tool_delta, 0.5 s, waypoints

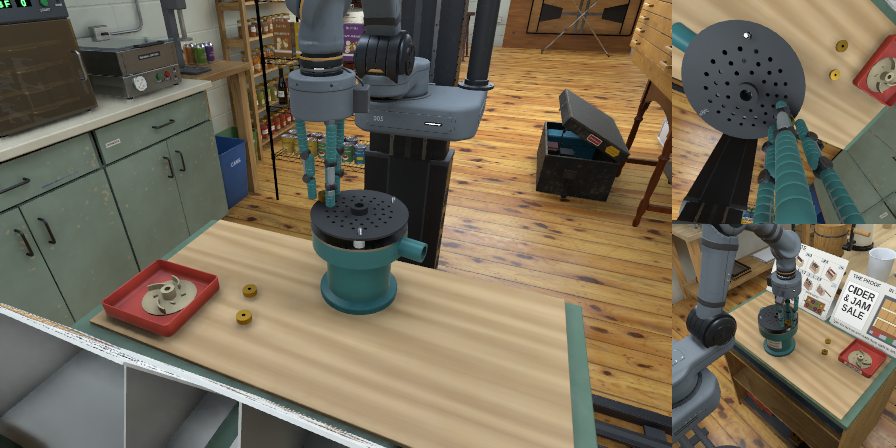R -23 320 625, 0 100 0, -67 0 -74, 33. Base. Camera 1334, -1 52 85, 100 2 0

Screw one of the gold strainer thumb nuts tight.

R499501500500500476500 B500500500
